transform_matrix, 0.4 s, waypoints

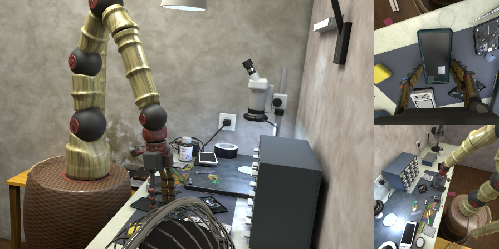R 377 -143 20, 17 0 -99, 15 99 2, 80. Camera 698 -1161 519, -24 95 -22, 96 26 8
matrix: -0.974 0.153 0.169 0.377 0.155 0.988 -0.003 -0.143 -0.167 0.023 -0.986 0.020; gripper: 0.080

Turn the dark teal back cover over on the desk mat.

matrix: -0.982 0.073 0.174 0.369 0.077 0.997 0.012 -0.153 -0.173 0.025 -0.985 0.039; gripper: 0.074
